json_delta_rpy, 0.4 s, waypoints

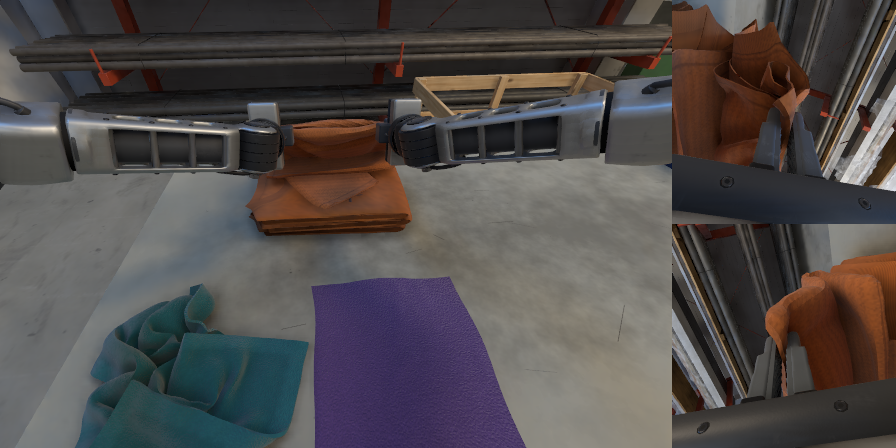R 705 -114 999, 95 6 -30, -30 -2 -95, 7. L 689 127 999, 95 7 -30, 30 2 95, 8. Base. Head 0 43. Camera 123 0 1257, 73 0 -68, 0 -100 0

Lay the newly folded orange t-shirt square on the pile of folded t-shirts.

{"right": {"position": {"x": -67.0, "y": -3.5, "z": -58.4}, "rotation": {"roll": -0.6, "pitch": 7.1, "yaw": 0.1}, "grip": 0.04}, "left": {"position": {"x": -67.9, "y": -4.0, "z": -58.5}, "rotation": {"roll": -0.5, "pitch": 7.1, "yaw": 0.3}, "grip": 0.04}, "head": {"pan": 0.1, "tilt": 0.1}}
